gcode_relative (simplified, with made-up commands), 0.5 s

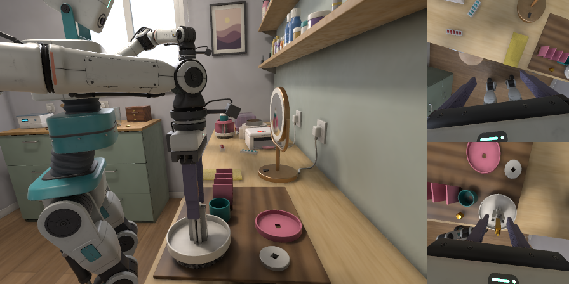R 318 -508 116, 0 0 -100, -41 -91 0, 52. L 440 -12 291, 0 0 -100, 0 -100 0, 128. Base. Camera 228 -921 361, 30 92 -25, 94 -33 -5

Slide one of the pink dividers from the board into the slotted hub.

T1 G91 G1 X23.5 Y26.7 Z91.4
